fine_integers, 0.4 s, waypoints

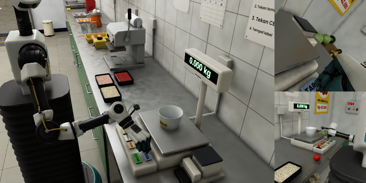R 436 -560 78, 14 -24 -96, 49 -83 28, 0, tips 21 44 81, 17 48 125, 6 44 75, -10 40 66, -23 39 60. Camera 154 -1272 819, 28 82 -49, 95 -32 0
43562,-56019,7813,27688,7524,1094,0,2127,4395,8055,1714,4797,12459,584,4379,7465,-974,3986,6629,-2255,3890,5965

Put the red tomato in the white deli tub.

44769,-50557,13913,27105,9900,1029,0,2118,4368,8050,1652,4786,12457,582,4378,7454,-952,4062,6683,-2238,3893,6045
